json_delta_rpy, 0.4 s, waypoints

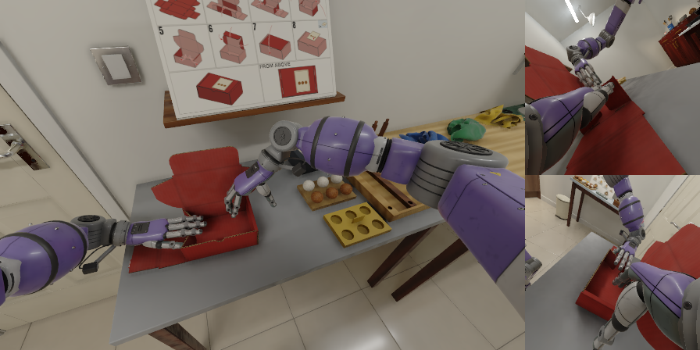R 511 -87 90, -7 -5 -100, 3 100 -5, 96, tips 15 -12 123, 21 102 125, 4 106 126, -12 105 122. L 511 131 -12, -2 -53 -85, 6 84 -53, 31, tips 56 -104 75, 27 -144 96, 5 -154 102, -18 -145 98. Base. Head -15 42. Camera 162 -22 530, 72 -19 -67, -26 -97 0

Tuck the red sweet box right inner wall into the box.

{"right": {"position": {"x": 2.8, "y": 1.0, "z": -61.0}, "rotation": {"roll": 0.7, "pitch": -3.5, "yaw": -0.5}, "thumb": {"thumb_x": 0.0, "thumb_y": -0.3, "thumb_z": -0.1}, "index": {"index_x": 0.0, "index_y": 3.4, "index_z": -1.3}, "middle": {"middle_x": -0.2, "middle_y": 0.1, "middle_z": -0.3}, "ring": {"ring_x": -0.2, "ring_y": 1.8, "ring_z": -0.5}}, "left": {"position": {"x": -1.4, "y": 1.8, "z": -12.7}, "rotation": {"roll": 2.4, "pitch": 0.8, "yaw": 0.8}, "grip": 0.16, "thumb": {"thumb_x": -2.5, "thumb_y": -1.0, "thumb_z": 0.0}, "index": {"index_x": 2.9, "index_y": 7.8, "index_z": 8.4}, "middle": {"middle_x": 0.1, "middle_y": 0.0, "middle_z": 0.0}, "ring": {"ring_x": -5.5, "ring_y": 9.1, "ring_z": 9.3}}}
